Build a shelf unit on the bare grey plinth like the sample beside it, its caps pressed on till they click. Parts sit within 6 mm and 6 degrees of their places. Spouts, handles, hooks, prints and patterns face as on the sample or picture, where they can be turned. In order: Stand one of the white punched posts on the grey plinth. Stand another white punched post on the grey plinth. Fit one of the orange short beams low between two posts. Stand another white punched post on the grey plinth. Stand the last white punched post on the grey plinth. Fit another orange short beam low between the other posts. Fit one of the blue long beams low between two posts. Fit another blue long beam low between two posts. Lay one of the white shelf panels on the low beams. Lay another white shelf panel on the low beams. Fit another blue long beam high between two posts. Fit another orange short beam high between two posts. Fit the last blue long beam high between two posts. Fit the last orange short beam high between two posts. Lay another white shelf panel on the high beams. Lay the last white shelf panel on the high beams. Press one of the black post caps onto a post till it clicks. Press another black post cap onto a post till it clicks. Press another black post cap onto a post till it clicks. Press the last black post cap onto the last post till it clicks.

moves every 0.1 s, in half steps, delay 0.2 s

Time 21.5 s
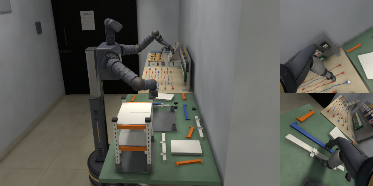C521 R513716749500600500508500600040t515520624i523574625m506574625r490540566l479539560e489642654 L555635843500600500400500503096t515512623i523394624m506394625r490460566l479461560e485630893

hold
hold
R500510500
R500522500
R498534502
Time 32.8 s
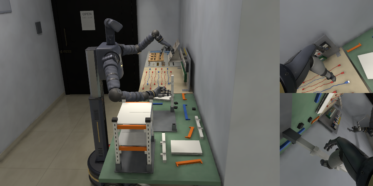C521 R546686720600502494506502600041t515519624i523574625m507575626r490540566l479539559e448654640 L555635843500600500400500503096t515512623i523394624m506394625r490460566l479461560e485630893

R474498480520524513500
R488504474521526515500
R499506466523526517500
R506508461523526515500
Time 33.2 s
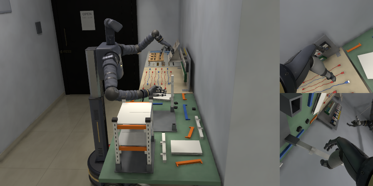C521 R538686715597514479523489597041t515519624i523574625m507575626r490540566l479539559e444652639 L555635843500600500400500503096t515512623i523394624m506394625r490460566l479461560e485630893

R513510457523526515500
R519512454523526515500
R525512451525526514500
R527512451525526514500e512494498
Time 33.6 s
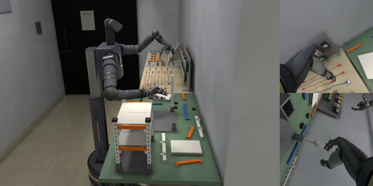C521 R540689705589529464543477587041t515519624i523574625m507575626r490540566l479539559e444652638 L555635843500600500400500503096t515512623i523394624m506394625r490460566l479461560e485630893

R529512453525526514500e512496498
R530510457525524514500
R532510458525524514500
R534508458523526517500
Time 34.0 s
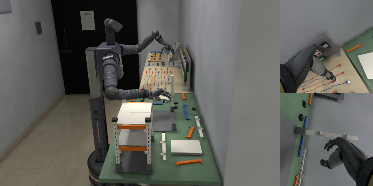C521 R545692696578544456559468574041t515519624i523574625m507575626r490540566l479539559e446651638 L555635843500600500400500503096t515512623i523394624m506394625r490460566l479461560e485630893

R536506460523526517500
R536508460525524514500
R540508461525524514500
R543506463525524514500
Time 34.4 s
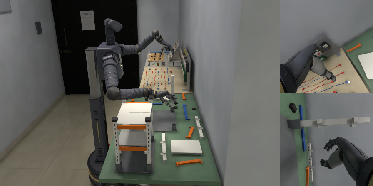C521 R552694687564561453575464555041t515519624i523574625m507575626r490540566l479539559e449652639 L555635843500600500400500503096t515512623i523394624m506394625r490460566l479461560e485630893

R543504463525524516500
R543506463525524516500
R541506465525524516500
R539506465525524516500
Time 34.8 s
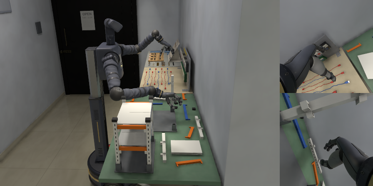C521 R560696678547576455588465533041t515519624i523574625m507575626r490540566l479539559e455653641 L555635843500600500400500503096t515512623i523394624m506394625r490460566l479461560e485630893

R537504468525524514500
R536506470525524514500
R534506472525522516500
R532506473525522516500
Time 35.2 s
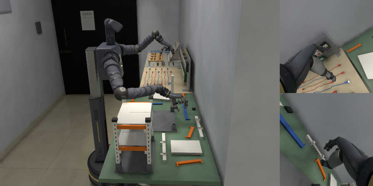C521 R568698671530588464595472510041t515519624i523574625m507575626r490540566l479539559e462654644 L555635843500600500400500503096t515512623i523394624m506394625r490460566l479461560e485630893

R530506473525524516500
R528506475525524516500e537494514
R524508476525524514500
R523510476525522514500
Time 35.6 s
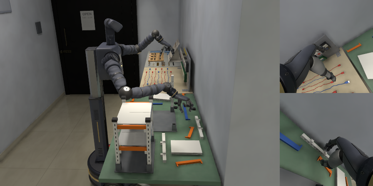C521 R574700666513597478598484489041t515519624i523574625m507575626r490540566l479539559e470654647 L555635843500600500400500503096t515512623i523394624m506394625r490460566l479461560e485630893

R523514478525522514500
R523520478527524514500
R523528478526522512500
R521534478522520511500
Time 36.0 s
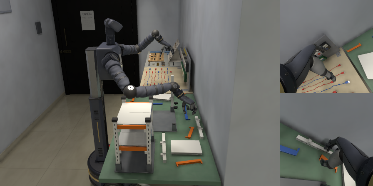C521 R580704661499600499595501468041t515519624i523574625m507575626r490540566l479539559e478655652 L555635843500600500400500503096t515512623i523394624m506394625r490460566l479461560e485630893

R515540481515514508500
R514546486509508505500
R510546488
R505534493
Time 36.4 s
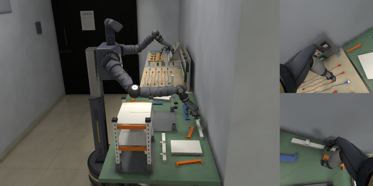C521 R583711658493599512591511460041t515519624i523574625m507575626r490540566l479539559e484656658 L555635843500600500400500503096t515512623i523394624m506394625r490460566l479461560e485630893

R502518498
R500506500
hold
hold
